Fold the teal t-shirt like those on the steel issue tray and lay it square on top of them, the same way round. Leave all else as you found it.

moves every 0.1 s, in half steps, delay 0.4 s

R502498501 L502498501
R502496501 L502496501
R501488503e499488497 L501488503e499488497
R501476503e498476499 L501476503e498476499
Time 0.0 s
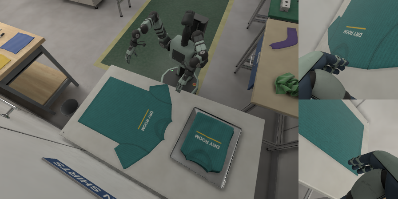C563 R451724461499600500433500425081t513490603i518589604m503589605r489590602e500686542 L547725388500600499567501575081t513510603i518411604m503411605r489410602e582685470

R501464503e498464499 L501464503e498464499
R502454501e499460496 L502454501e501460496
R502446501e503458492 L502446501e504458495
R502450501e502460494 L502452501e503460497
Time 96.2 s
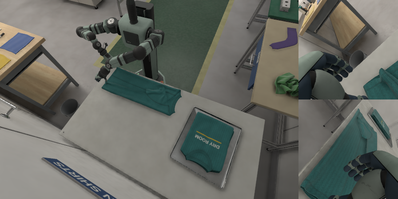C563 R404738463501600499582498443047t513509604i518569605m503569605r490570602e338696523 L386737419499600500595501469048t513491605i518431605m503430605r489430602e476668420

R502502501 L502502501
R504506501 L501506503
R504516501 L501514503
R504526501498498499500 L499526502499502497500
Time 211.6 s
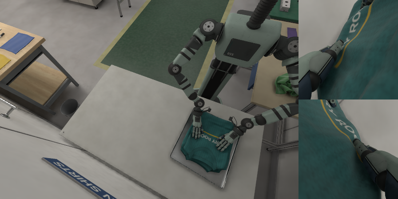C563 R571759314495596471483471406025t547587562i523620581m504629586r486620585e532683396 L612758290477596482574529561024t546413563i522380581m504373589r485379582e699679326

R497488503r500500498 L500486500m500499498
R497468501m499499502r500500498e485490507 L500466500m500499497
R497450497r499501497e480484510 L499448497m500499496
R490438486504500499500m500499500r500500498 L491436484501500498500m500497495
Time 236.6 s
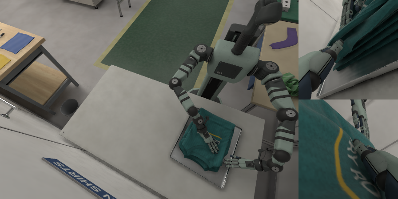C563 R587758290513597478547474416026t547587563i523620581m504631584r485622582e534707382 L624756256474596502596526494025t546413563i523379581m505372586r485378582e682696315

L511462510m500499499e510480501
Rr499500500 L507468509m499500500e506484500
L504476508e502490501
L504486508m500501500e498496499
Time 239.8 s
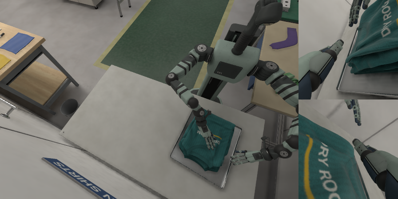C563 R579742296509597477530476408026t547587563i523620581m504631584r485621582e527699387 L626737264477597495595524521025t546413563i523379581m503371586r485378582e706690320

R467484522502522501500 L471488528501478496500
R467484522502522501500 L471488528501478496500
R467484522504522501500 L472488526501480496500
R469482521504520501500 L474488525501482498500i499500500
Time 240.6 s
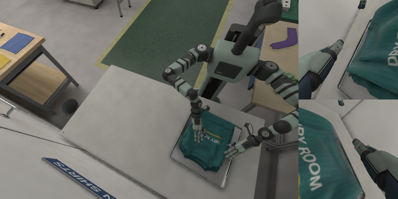C563 R564735305500598480497480402026t547587563i523620581m504631584r485621582e522692392 L613732276484598490583519553025t546413563i523379581m503371586r485378582e704688319

R488490509502508501500e501484498 L493494508500496500500
R495496507502504501500e502486501 L495496507500496500500
R499496504500502500500e500490500
hold
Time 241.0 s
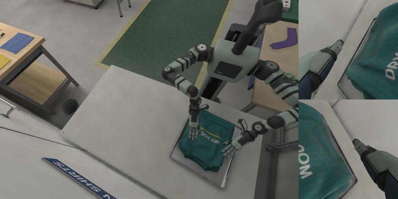C563 R559733309498598482486482403026t547587563i523620581m504631584r485621582e522691393 L610731279486598489577518561025t546413563i522379581m503371586r485378582e701687318

hold
R501500503
hold
hold
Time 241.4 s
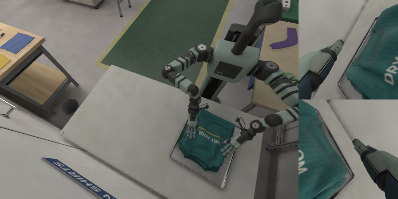C563 R557731310497598483482483403026t547587563i523620581m504631584r485621582e521688393 L608731280486598489576518563025t546413563i522379581m503371586r485378582e700687318

L502498501
hold
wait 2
R499502502 L500504500498502499500
R500510500498502499500 L499510497497502501500
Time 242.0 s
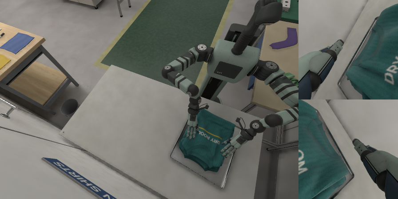C563 R557732310497598483482483403026t547587563i523620581m504631584r485621582e521688393 L609731280486598489576518563025t546413563i522379581m503371586r485378582e700687318

R499520496496502501500 L498520493497502503500
R501530492493502502500 L498528489496504505500
R500536487490502503500 L497536484495506507500
R500542487490502503500 L496542482495508509500
R501544485489502500500 L496544482493508508500
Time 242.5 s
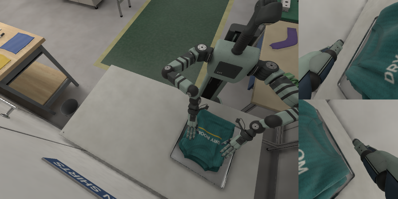C563 R557734309497598481481481404026t547587563i523620581m504631584r485621582e521690394 L608733279485598488576519562025t546413563i522379581m503371586r485378582e700688318

R500544487489502500500 L497542480493508508500
R500544489490502503500e498536506 L495542483495506509500
R500544494493502502500e502536505 L498544489495504507500
R501546498e502532505 L499548496
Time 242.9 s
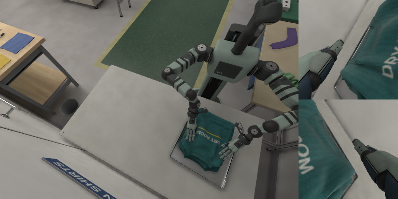C563 R557742306495597476480476405026t547587563i523620581m504631584r485621582e521694394 L607741275480597485578525557025t546413563i522379581m503371586r485379582e702693318

R500544500 L500546500
R499540504498500499500 L504540499e495528502
R496532505 L507534498
R494524504 L509524499
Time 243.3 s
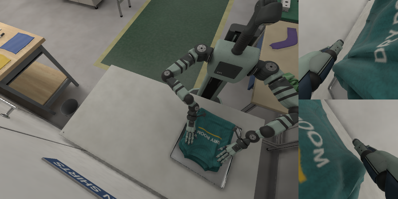C563 R557752303493595471479470407026t547587563i523620581m504631584r485621582e521702395 L606751271475595483579531553025t546413563i522379581m503371586r485379582e702699319

R496514505r500500501 L506514500
R499508504 L504508499500500500500
Lm500501501
R500504500502498501500m499499501 L504504499t501500500
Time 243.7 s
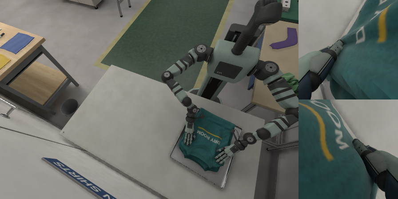C563 R556760303494595470479469407026t547587563i523621581m504631584r485622581e521706397 L607760270474595482579531553026t546413563i522379581m503371585r485378581e702704320

R499504497m499498501r499498503 L506504500503498499500i500501501m500502502r499502502
R501504492503498499500m499498502 L507504498503496499500r499502503
R502504488503496499500i499498502m499497503 L510504497501494498500
R502504488502494501500m500497503r500497503 L511504498501494498500r499503503
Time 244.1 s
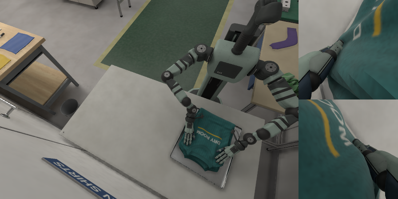C563 R556761303493595469480468407026t547587563i523621580m504631583r485623580e521706397 L608760270473595482579532552026t546413563i522379581m504370584r486377580e702705320

R504504489502494501500m500497503 L511504498503494499500t499500500m499502502r499503503
R505502487503494499500 L512504496503494499500
R505502487503494499500m501498502r501499501 L510504495503494499500
R505502491 L510504497503494499500m498502503r499502502
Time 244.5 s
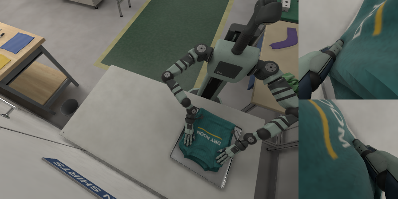C563 R556761301494595469481468407025t547587563i522621581m503629585r484622581e521706396 L609760269474595481578532554026t547413563i523379581m505371585r486377581e703705320

R505502493503496499500i501499501r501499500 L509502499
hold
Rm501499502 Lt500499500m498503503
R502494501i501500501 L504496501i499502501m498503503r501500500
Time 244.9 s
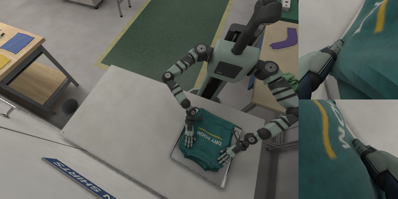C563 R557761298495595468485468406024t547587563i522620581m503627586r485621583e522706395 L611760268474595481576532557026t546413562i523379581m505370584r485379583e704705321

R502484501m501500501r501499502 L504486501501498498500m498503503
R502468501502500501500m501500500 L502470501t501500500i499501501r501499499
R503452503i500500499m500501499r500501500 L501454503t500501500i500501501
R506444513i500502498m500501498e496482501 L504444512t500500501i500500501m500499499r500499499
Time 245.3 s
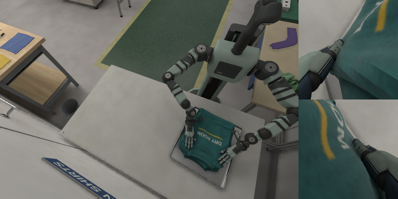C563 R557761298496595469486468406024t547587563i522620582m503628586r485621582e522706395 L611760268474595481575532557025t547413562i523379581m504371585r484380583e704705321

R508446524i500501499r500501499 L509442522t497499500i500499500m501498498r500499499
R514454532 L514452532t499499500i500499499
R516462533 L518464534t496498500
R514476526i500501499 L512476527t497499500
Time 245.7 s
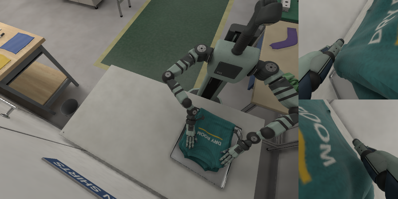C563 R558752298496595469486469406024t547587563i523620582m504628586r485621582e522702394 L612752269475595481575531558024t548413562i522381582m503373588r485379582e706700321

R509486518 L507484517t499500500
R503494510 Lt501501500
L501498504t503501500
L499498504
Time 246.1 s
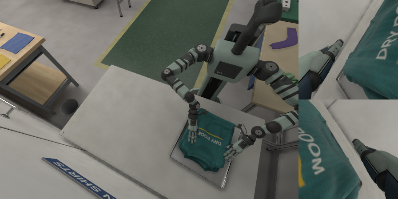C563 R561744305496595469486469406025t547587563i523621581m504628585r485621582e520698396 L615743275475595481575532558024t544412562i522380582m503371586r485378582e711696323

hold
hold
hold
R499498502499502497500 L499498502502498501500
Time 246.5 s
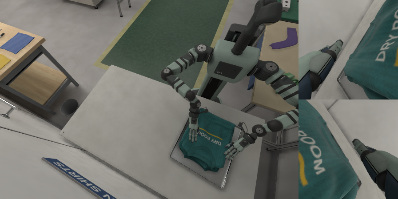C563 R561743305496595469486469406025t547587563i523622580m504628585r485621582e520697396 L615743276475595481575531558025t547413562i522380581m503371586r485378582e712696323

R497498501498502495500 L499498502503498503500
R497496501497504490500 L499496502506496506500
R496494501496508486500 L501494503509494510500e499510502
R494494498494510481500 L501492503514490513500
R494494498493512476500 L499492502517488517500
R492492497492514474500e495520515 L499492502521486520500
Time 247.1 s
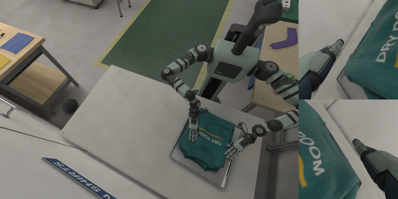C563 R561743305497595469485469406025t547587563i523622580m504628585r485621582e520698396 L615743276474595482574531559025t547413562i522380581m503371586r485378582e712696323

R491490497491516471500e494522517 L499492502522486522500
R492492497492516470500e495518515 L501490503522486522500
R492492497492516470500e495516515 L501492503520484522500
R492492497491516471500e495518515 L499492502522484522500
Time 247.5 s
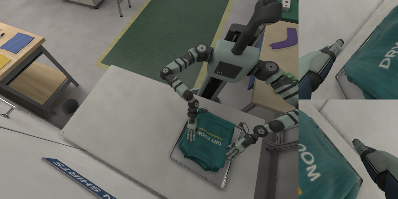C563 R560742304510593464472468410025t547587563i523622580m504628585r485621582e518700400 L615741276465593491565532569025t547413562i522380581m503371586r485378582e714697324

R492492497491516471500 L499490502522486522500
R492492497490516469500 L501492503522486522500
R492490497490516469500 L501492504522486522500
R494492498491516471500 L499492504522486522500
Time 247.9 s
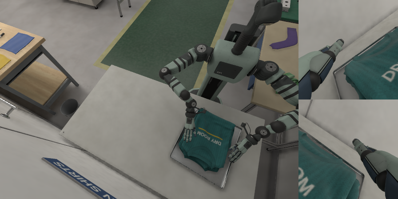C563 R559740303525586456454471416025t547587563i523622580m504628585r485621582e517704403 L615740277450587501552529581025t547413562i522380581m503371586r485378582e716699325

R494492498491516471500 L499492504520484522500
R492494497491516471500 L501494504522484522500
R492492497491516471500 L501492504522486522500
R494492498492516470500e503524510 L499492504522486522500
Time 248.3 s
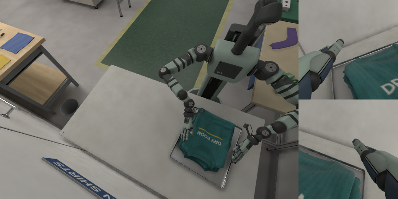C563 R558738302538576447438478425025t547587563i523622580m504628585r485621582e516707406 L614738277436576509538522590025t547413562i522380581m503371586r485378582e718700327

R494494498490514469500 L499492502522484522500
R495494496489514471500 L499492504522484521500
R495492496491516471500 L499494504521486520500e502518505
R496494499492516470500 L499492504520486522500
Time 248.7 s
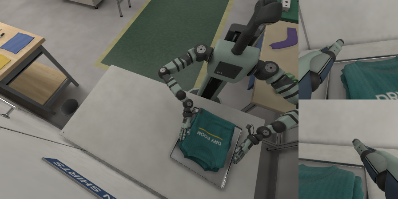C563 R556737300545565438427486433025t547587563i523622580m504628585r485621582e516709408 L614736278424564512526513596025t547413562i522380581m503371586r485378582e719701328

R494496498492516470500 L501496504522486522500
R495506496489516471500 L501504504521486524500
R495518496487514472500 L499518502519486526500
R494534498486510474500 L500532500517488525500
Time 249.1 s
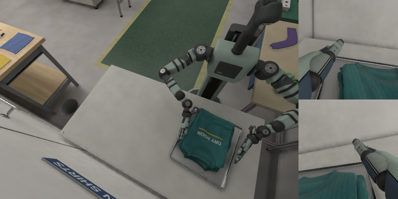C563 R555735299551547428418502443026t547587563i523622580m504628585r485621582e517715411 L613734278413547512513498599025t547413562i522380581m503371586r485378582e721704330

R494542498485508478500 L500538500513490524500
R496540499488508481500 L500534500510492519500
R497530501491508484500 L500524500509494516500
R499520502493504491500e514526503 L501516503507496511500
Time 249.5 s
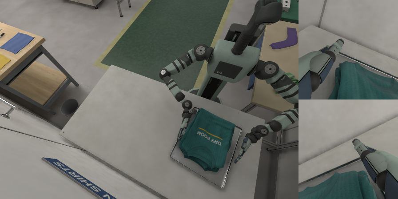C563 R554736298551531420414515451026t547587563i523622580m504629585r485621582e518719412 L613735278405531509505486599025t547413562i522380581m503371586r485378582e721707331

R499512502494502494500 L501510504502496505500
R497504501497502497500 L499504502
hold
hold
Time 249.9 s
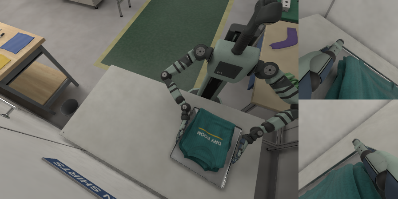C563 R553744297549515414414524455026t547587563i523622580m504629585r485621582e522727413 L612742277401515505501476597025t547413562i522380581m503371586r485378582e720713332

R501498503 L501498503
hold
hold
hold
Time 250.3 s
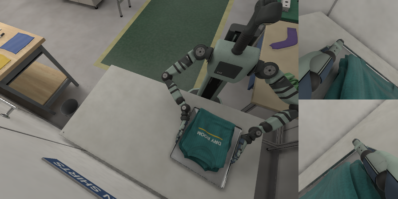C563 R553745297549513414414525455026t547587563i523622580m504629585r485621582e522728413 L613743277401513504500476597025t547413562i522380581m503371586r485378582e720713332

R499496502
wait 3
R501500503
R502500501 L499498502
L497498503
R504498499 L494498504
R506498500 L494498506
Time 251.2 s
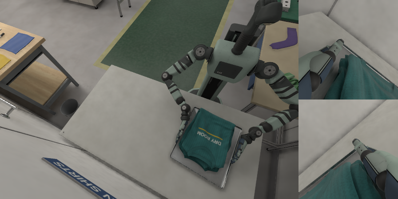C563 R553745297549513414414525455026t547587563i523622580m504629585r485621582e522728413 L613743277401514504500476597025t547413562i522380581m503371586r485378582e720713332

R507498498 L494496506
R507498498 L494496506
R507498498 L492496506
R507498498 L492496506
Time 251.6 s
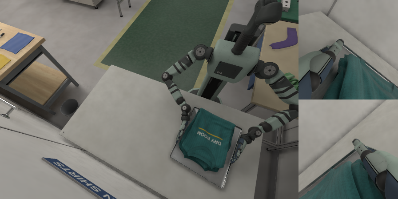C563 R554745296549513414414525455026t547587563i523622580m504629585r485621582e522728413 L612743278401514504500476597025t547413562i522380581m503371586r485378582e720714332

R508498496 L492496506
R508500496500498500500 L494496506
R506500494 L494496506
R506498494500498500500 L492496506
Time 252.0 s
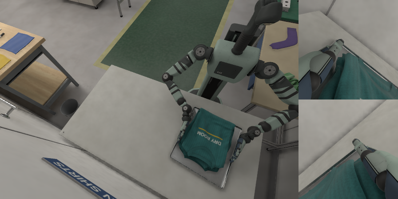C563 R555745295549513414414525455026t547587563i523622580m504629585r485622582e523728412 L610743278401514504500476597025t547413562i522380581m503371586r485378582e719714331

R506498494500498500500 L492496506
R506498496 L494496506
R506498496498498499500r499498502 L494496506
R506498494498496499500 L492496506
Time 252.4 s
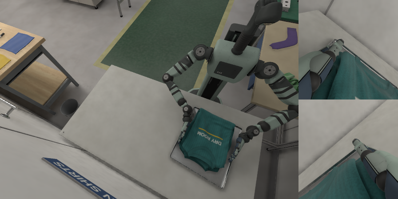C563 R556745294549513414414524455026t547587563i523622580m504629585r486623581e524729410 L609742279401514504500476597025t547413562i522380581m503371586r485378582e718714331

R506500494 L492496506
R506500494 L494496504
R506498496500498500500r500498503 L494496504
R505498498 L494496504
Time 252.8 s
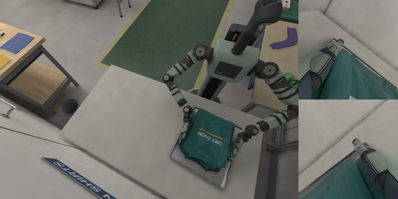C563 R558745292551513415415524453026t547587563i523622580m504629585r485622581e525729408 L607742280401514504500476597025t547413562i522380581m503371586r485378582e717714330

R503498497 L496498505
hold
Rr500497503 L499498504
hold
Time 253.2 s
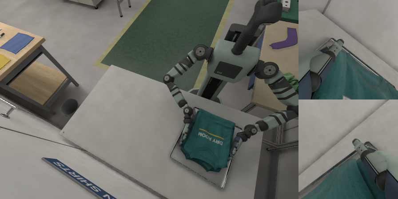C563 R559745291552513416416524452026t547587563i523622580m504629585r485622581e525729407 L605741281401514504500476597025t547413562i522380581m503371586r485378582e716715330

hold
Rr500498501
Lr500501501
hold
Rr500499501
Rr499500501
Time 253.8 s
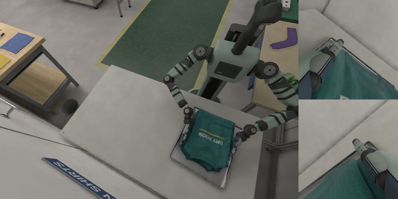C563 R559745290552513415416524452026t547587563i523622580m504629585r485621582e525729407 L605741281401514504500476597025t547413562i522380581m503371586r485378581e716715330

hold
Rr500499502
Rr500498503 L507498498r500501501
L515496495499502502500
Rr500499501 L525492490500504500500
